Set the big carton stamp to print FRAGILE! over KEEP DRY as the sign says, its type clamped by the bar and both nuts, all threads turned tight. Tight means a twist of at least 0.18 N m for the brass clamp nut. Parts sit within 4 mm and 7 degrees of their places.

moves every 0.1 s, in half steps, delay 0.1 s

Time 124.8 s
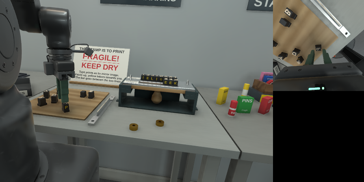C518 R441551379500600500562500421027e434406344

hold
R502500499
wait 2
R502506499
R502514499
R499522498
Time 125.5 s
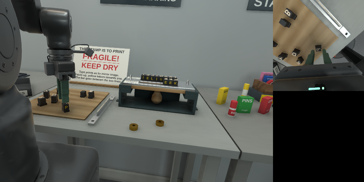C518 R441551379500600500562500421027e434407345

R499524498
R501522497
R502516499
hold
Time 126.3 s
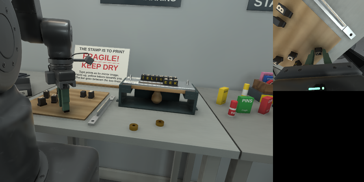C518 R441558379500600500562500421027e432411351

R501498497
hold
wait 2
R500498500500500500504
hold
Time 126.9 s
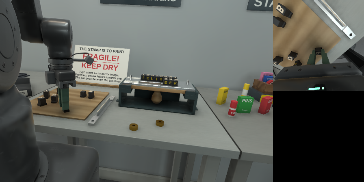C518 R441557379500600500562500421018e432411351

R501500497
R501500497
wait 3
R500490500
R500478500
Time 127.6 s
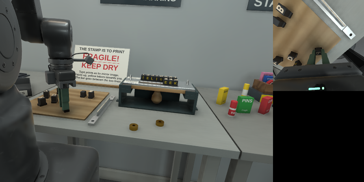C518 R441557379500600500562500421018e432411351

R501458497
R506440498
R523430505500506500500
R545428512500512500500
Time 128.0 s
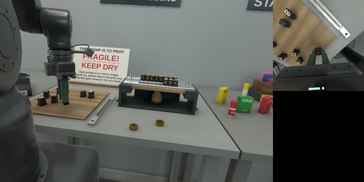C518 R441549379500600500562500421018e435406342

R576428522500522500500
R600430530500528500500
R614438534499532498500
R618448534499534498500
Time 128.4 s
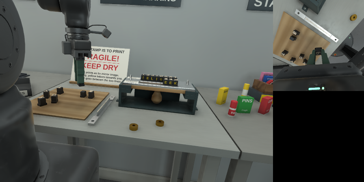C518 R456534383499600500549501413018e445399331

R619470536499534498500
R619488536499534498500
R620500538499536498500
R621502536499536498500
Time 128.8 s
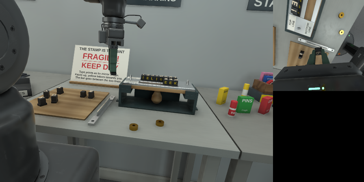C518 R481526391499600500526500403018e456400333

R619502536501534497500
R616502535501532497500
R604504531499530498500
R588508526500526500500
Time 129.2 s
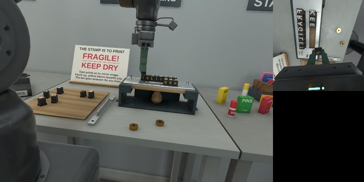C518 R507526399500600500501500400018e468406342

R557510516502518499500
R528512507
R509506501501502497500
R500502500
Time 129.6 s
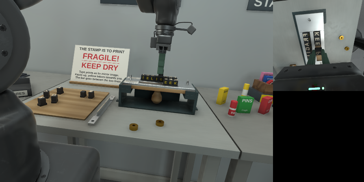C518 R521528403499600500487500401018e476411347

hold
hold
R497498499
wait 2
R496496499
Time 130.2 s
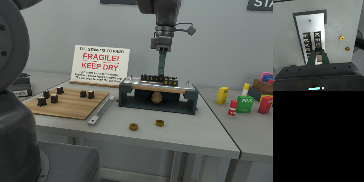C518 R521529403500600500487500401018e476411347

hold
hold
hold
R499504496500502500500
R499512496
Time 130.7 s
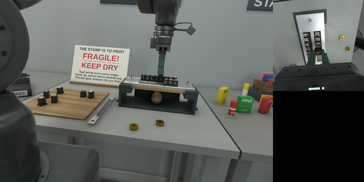C518 R521529403500600500487500401018e476411347

R499518498
R499522498
R499522498
R499518496
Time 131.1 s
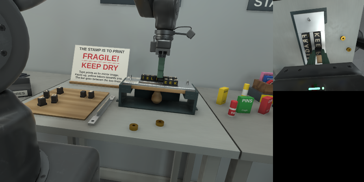C518 R521533403500600500486500401018e477413349

R499514498
R499510498
R502508499
R501506497
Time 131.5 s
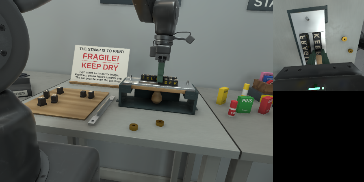C518 R521536403500600500486500401018e478414351

hold
R497500499
hold
hold
R499500498500500500510
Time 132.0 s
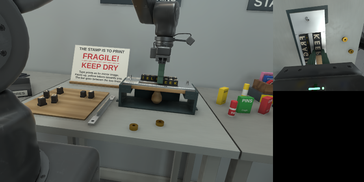C518 R521537403500600500486500401018e478415351

R499500498500500500509
hold
hold
hold
hold
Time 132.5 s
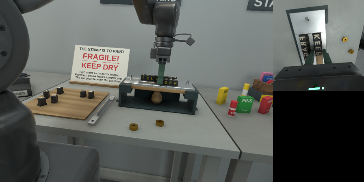C518 R521538403500600500486500401028e478415352

hold
R497498499
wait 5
R499488498
R497478499
R493464498
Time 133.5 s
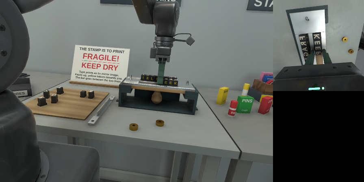C518 R521537403500600500486500401027e478415351

R487458500
R467466503
R441484508
R415494511
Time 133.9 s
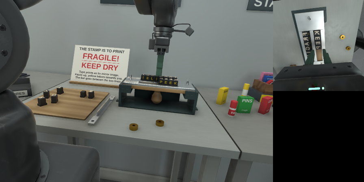C518 R518529404500600500486500401027e475411347

R399498515
R391498515
R389498516
R389498516
